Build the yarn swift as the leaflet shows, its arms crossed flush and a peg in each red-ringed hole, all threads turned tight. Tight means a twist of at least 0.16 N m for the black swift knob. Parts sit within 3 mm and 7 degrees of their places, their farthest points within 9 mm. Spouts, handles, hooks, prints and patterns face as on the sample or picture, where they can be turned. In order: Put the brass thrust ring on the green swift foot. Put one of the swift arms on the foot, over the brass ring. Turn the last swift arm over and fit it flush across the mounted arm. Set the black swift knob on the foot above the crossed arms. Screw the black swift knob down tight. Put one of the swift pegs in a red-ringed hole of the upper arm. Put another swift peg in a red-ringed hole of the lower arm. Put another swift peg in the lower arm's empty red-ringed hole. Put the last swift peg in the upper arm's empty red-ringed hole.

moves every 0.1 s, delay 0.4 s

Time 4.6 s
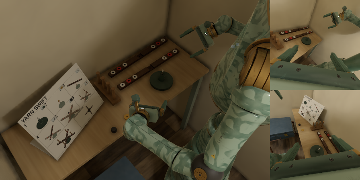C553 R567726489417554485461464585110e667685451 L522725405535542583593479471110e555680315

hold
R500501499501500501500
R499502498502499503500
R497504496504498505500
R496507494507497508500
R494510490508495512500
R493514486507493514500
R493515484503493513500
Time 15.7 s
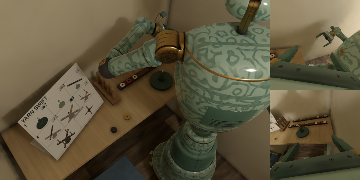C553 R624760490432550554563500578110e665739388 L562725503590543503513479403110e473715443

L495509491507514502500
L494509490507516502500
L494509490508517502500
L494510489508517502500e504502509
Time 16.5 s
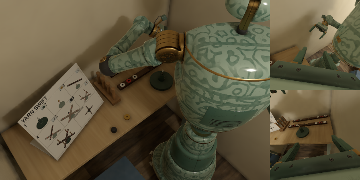C553 R624760490432550554563500578110e665739388 L559730498587547483484493402056e474714447

L490513487508517503500
L489514487508517503500
L489514487507516503500e502501503
L488514487507516503500e502501502
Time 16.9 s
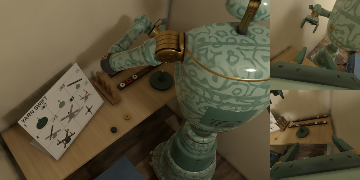C553 R624760490432550554563500578110e665739388 L556735493579552467460504409056e475715450

L487516486508517503500e500500501
L486516485508517504500e499498500
L485516484507517504500e499499498
L484517484507517504500
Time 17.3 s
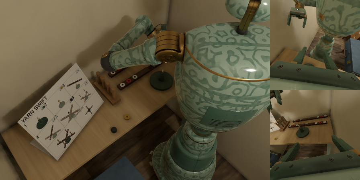C553 R624760490432550554563500578110e665739388 L551740488567559455438512422056e475714452

L484519484508516504500
L483519484508516504500
L482519483507517504500
L482519483507517504500
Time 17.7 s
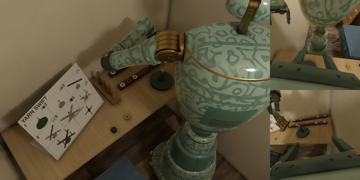C553 R624760490432550554563500578110e665738388 L545747481552567447420516442056e475714452

L482519483507517504500e499503489
L482518483506517503500e499504488
L482519483506518503500e499504487
L482519484505518503500e500503487
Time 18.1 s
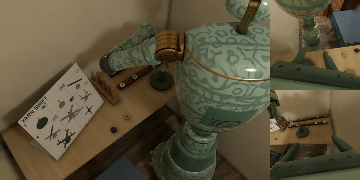C553 R624760490432550554563500578110e665739388 L538756474534576445408517466056e474713449

L482518484505518503500e500504486
L482518484504518502500e500504484
L481519484504518502500e501505482
L482518484504518502500e502505481
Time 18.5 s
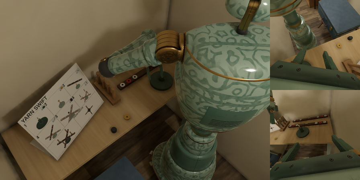C553 R624760490432550554563500578110e665739388 L530764467516582446401514493056e473715443

L482518484503518503500e501503481
L482518485503518503500e499499484
L482518485503518502500
L482518485502518501500
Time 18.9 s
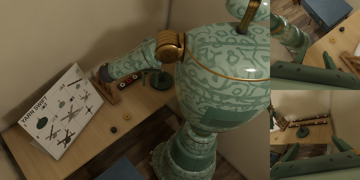C553 R624760490432550554563500578110e665739388 L522772460499586449403511520056e473717436

L483517485502519502500
L483517485502519502500
L483517486502518502500
L482518486502518502500
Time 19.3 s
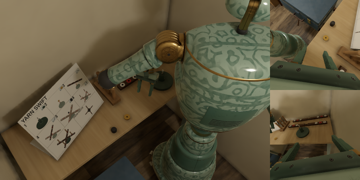C553 R624760490432550554563500578110e665739388 L514780453483588455411506546056e474717428

L483517486502519502500
L483516487502519501500
L486514489501515501500
L489511491501512501500
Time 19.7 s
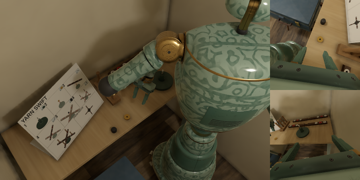C553 R624760490432550554563500578110e665739388 L506788447470588463427504569056e475717418

L493507494501508501500
L496504496500505501500
L498502498500503500500
L499501499
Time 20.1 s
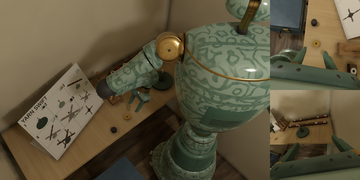C553 R624760490432550554563500578110e665739388 L499795441460588474448501585056e473714414

L499500500
L499500500
hold
hold
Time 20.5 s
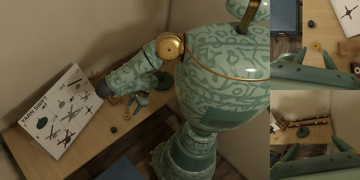C553 R624760490432550554563500578110e665739388 L497797439457588478456500590056e472712413

L497506499
L493513498
L489521497
L486526496
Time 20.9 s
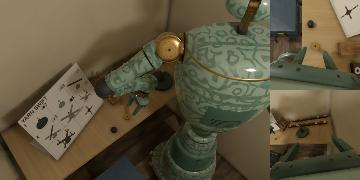C553 R624760490432550554563500578110e665739388 L497797439457588479456500590056e472712413

L487524496
L491519497
L495512498
L497507499
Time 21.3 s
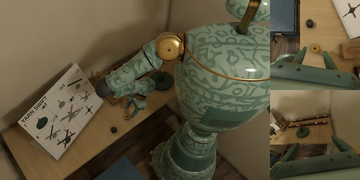C553 R624760490432550554563500578110e665739388 L493804438457588478456500590056e472713413

L498503499
L499502499
hold
hold
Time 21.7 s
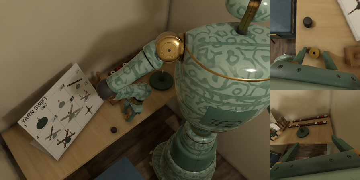C553 R624760490432550554563500578110e665739388 L489812437457588478456500590056e474715413

hold
L500499500500501500460
L500499500500501500460
L500500500500500500460
L500500500500500500490
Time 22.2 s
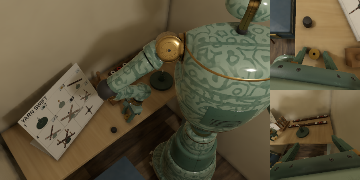C553 R624760490432550554563500578110e665739388 L489812437457588478456500590056e474715413

L500500500500500500490
L500500500500500500490
L500496500
L500489500
L500482500
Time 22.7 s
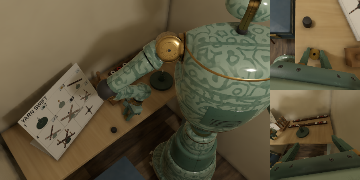C553 R624760490432550554563500578110e665739388 L489812437457588479456500590033e474715413

L501476501
L503474503500503501500
L507477508500507501500
L513481514500511500500
L517484519500515500500
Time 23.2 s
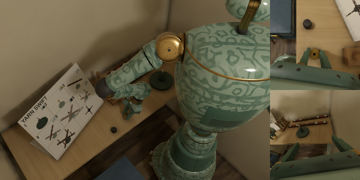C553 R624760490432550554563500578110e665739388 L489808437457588479456500590033e472712413

L521486522500517500500
L522489524500518500500
L523490525501519500500
L524490525501519500500
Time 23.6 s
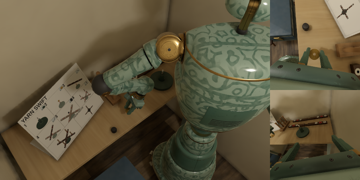C553 R624760490432550554563500578110e665739388 L492798440455588483465500594033e469709415

L525490525500519500500
L525490526500519500500
L525490527501519500500
L526490527501518500500
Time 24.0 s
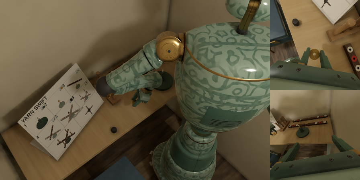C553 R624760490432550554563500578110e665739388 L501793450452588496492500600033e473715417

L527489527500518500500
L527489527500519500500
L528490528501519500500
L528490528501519500500
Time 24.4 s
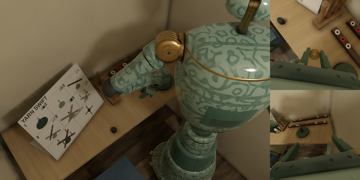C553 R624760490432550554563500578110e665739388 L512789462453588510520500598033e478722421

L528489529500519500500
L529489529500519500500
L530490529500519500500
L531490530501519499500
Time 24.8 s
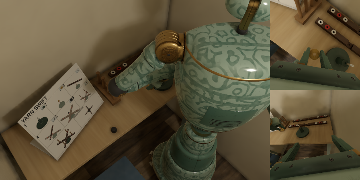C553 R624760490432550554563500578110e665739388 L524785473457587522546500589033e485728428

L529494528501517499500
L525500524500515500500
L519506518500511500500
L512509511500507499500
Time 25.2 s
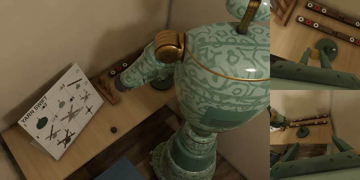C553 R624760490432550554563500578110e665739388 L536780486464587533569501572033e491733438

L506509505500504499500
L501507501
L500504500
L500502500
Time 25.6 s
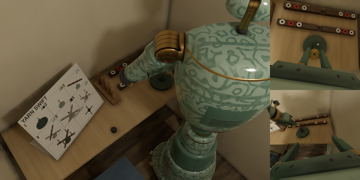C553 R624760490432550554563500578110e665739388 L547780497473587540583501555033e496733448

hold
hold
L500500499
hold
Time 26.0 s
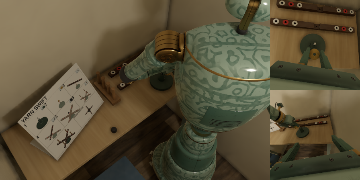C553 R624760490432550554563500578110e665739388 L549784498475588541585500552033e496733450

hold
L497499505
L493499510
L489499514
L487499516
L490500513
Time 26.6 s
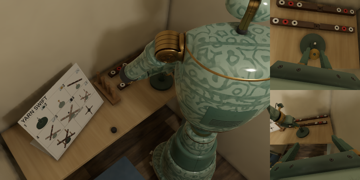C553 R624760490432550554563500578110e665739388 L549784498475588541585500552033e496733450

L494501508
L497501504
L499502501
hold
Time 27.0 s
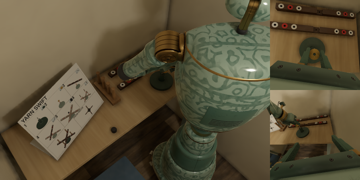C553 R624760490432550554563500578110e665739388 L544784504475588541585500553033e493730453

L500501499
hold
L500500500
hold
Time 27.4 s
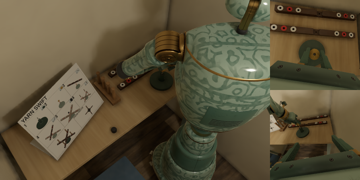C553 R624760490432550554563500578110e665739388 L543785506475588541585500553033e492729454

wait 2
L501503500
L501507500
L500509500
L500509500
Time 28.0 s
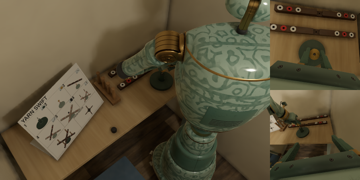C553 R624760490432550554563500578110e665739388 L543785506475588541585500552033e492729454

L500508499
L500507500
L500507500500500500500
hold
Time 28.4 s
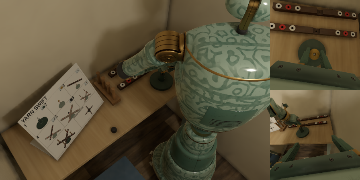C553 R624760490432550554563500578110e665739388 L543788506475588541585500552033e492729454

L500505499
hold
hold
L500501499
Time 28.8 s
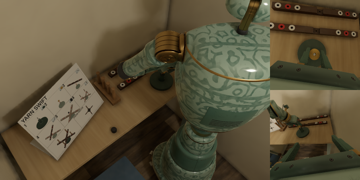C553 R624760490432549554563500578110e665739388 L543790506474587542585500552033e493730454

L500499499
L500499499
L501500498
L501501499
L502501500
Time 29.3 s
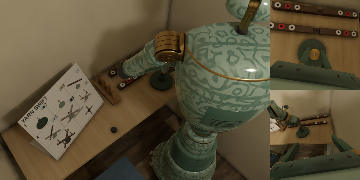C553 R624760490432550554563500578110e665739388 L543790506474587541585500552032e493730454

L501501501
L501501502
L500501502
L499501501
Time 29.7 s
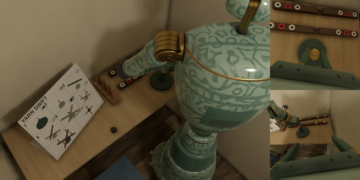C553 R624760490432550554563500578110e665739388 L543789506474587541585500552032e493730453

L498501501
L498501500
L499501499
L500500498
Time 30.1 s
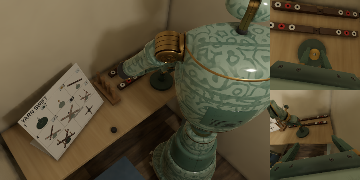C553 R624760490432550554563500578110e665739388 L543790506474588541585500552032e493730454

L501501499
L501502501
L501502501
hold
